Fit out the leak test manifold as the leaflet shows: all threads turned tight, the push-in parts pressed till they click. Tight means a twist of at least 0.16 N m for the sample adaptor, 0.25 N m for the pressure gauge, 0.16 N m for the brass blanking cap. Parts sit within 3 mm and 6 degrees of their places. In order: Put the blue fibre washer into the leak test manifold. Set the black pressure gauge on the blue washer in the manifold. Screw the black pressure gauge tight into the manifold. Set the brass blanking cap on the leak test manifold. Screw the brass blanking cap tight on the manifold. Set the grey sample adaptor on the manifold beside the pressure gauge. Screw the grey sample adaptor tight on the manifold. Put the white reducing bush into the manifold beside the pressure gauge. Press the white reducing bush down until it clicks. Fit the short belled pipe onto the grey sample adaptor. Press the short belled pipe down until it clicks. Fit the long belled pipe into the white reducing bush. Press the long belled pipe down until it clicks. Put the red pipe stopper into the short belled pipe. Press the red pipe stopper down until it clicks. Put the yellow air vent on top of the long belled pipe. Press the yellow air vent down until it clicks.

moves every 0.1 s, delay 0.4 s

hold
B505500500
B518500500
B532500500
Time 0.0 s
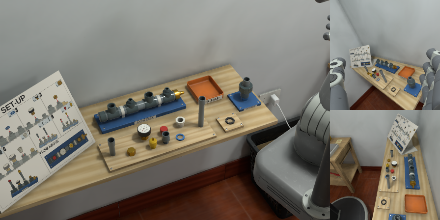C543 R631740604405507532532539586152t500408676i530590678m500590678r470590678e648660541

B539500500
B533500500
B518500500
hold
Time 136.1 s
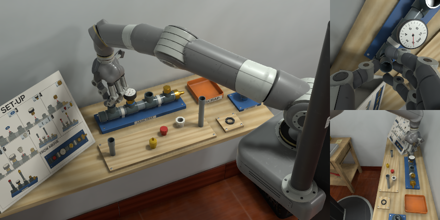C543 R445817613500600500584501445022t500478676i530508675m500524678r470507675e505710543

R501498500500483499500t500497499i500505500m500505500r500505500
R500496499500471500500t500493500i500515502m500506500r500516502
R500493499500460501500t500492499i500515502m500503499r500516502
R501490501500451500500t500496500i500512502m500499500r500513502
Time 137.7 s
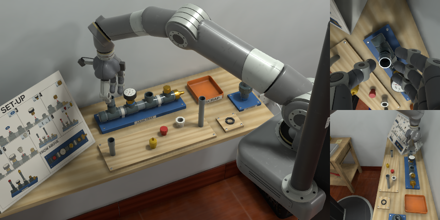C543 R445813612500600501498499600035t500470676i530527678m500529678r470527678e514700556

R500500500500447500500
R501500500500447500500
R500500500500447500500
R500500500500447500500
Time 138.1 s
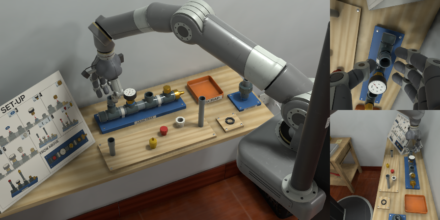C543 R445813612500600500425500567035t500470676i530527678m500529678r470527678e518700561

R500500500500447500500
R501501500500448500500
R500502500500449500500
R500505500500449500500
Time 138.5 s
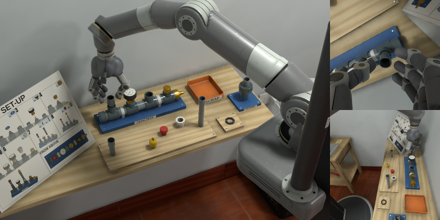C543 R445813612500600500400500491035t500470676i530527678m500529678r470527678e521700565

R500507500500449500500
R500508500500454500500
R500507500500463500500
R500504500500476500500
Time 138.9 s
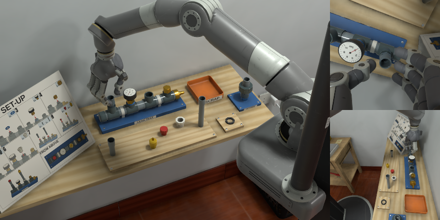C543 R445814612500600500445500417035t500470676i530527678m500529678r470527678e523702569

R500501500500490500500
hold
hold
Rt500504500i500495500m500495500r500496500
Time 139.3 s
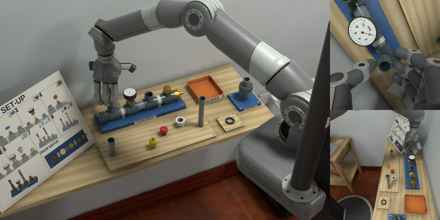C543 R445817612500600500495500400035t500470676i530527678m500529678r470527678e525705572

Rt500511500i500489500m500488500r500489500
Rt500502500i500499500m500499500r500499500
Rt500511496i500495498m500495498r500495498
Rt500519492i500492497m500490496r500492497
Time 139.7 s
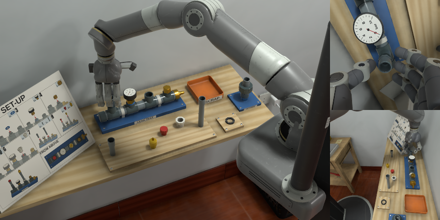C543 R445817612500600500500500400034t500471676i530527678m500528678r470527678e525705572

Rt500524489i500488495m500487495r500488496
R500499499500501500500t500522491i500491497m500487496
R500499498500507500500t500521491i500494498m500483495r500494498
R500499497500516500500m500481495
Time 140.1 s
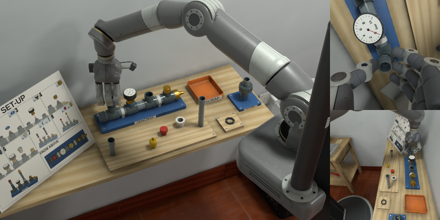C543 R445817613500600500500500400022t500478674i530516676m500524678r470517676e525705572

R499499497500527500500i500498500m500480494r500498500
R499499497500538500500i500498500r500498500
R499499497500546500500t500520492e490494485
R499499497501551500500
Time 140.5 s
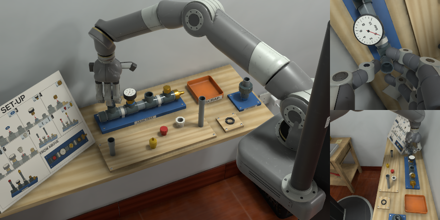C543 R446817613500600500488500401021t500481674i530509673m500525678r470509673e524705572

R498499497501552500500t500521491i500499500m500479493r500499500
R498499498500552500500
R497499499500553500500
R497499499501553500500
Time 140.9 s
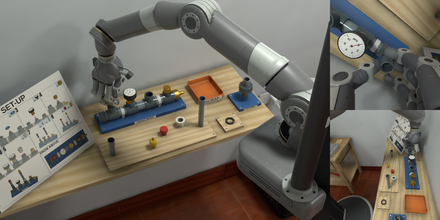C543 R446817613500600500423500437021t500481674i530507673m500525678r470508673e521703567

R497499500501552500500
R497499501500552500500
R497499501500554500500
R498499502501555500500
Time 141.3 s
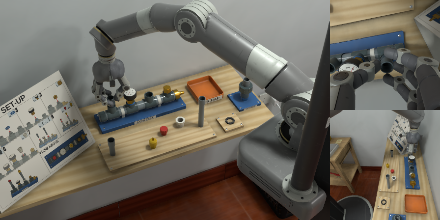C543 R446817612500600500400500501021t500481674i530507673m500525678r470507673e518702563

R498499502501555500500
R499499503500555500500
R500499504500555500500
R501499504500555500500
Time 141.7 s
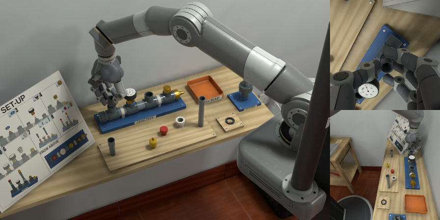C543 R446817611500600500432500574021t500481674i530507673m500525678r470507673e515702558

R501499504500555500500t500520491
R502499504500556499500
R503499504500556499500
R503499503501555500500
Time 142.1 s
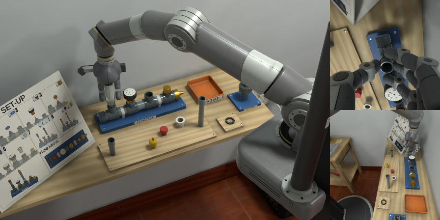C543 R445817611500600499509501600021t500481674i530507673m500525678r470507673e511704553

R504499503501555500500
R504499502500555500500
R504499501500556500500
R504499500500556500500
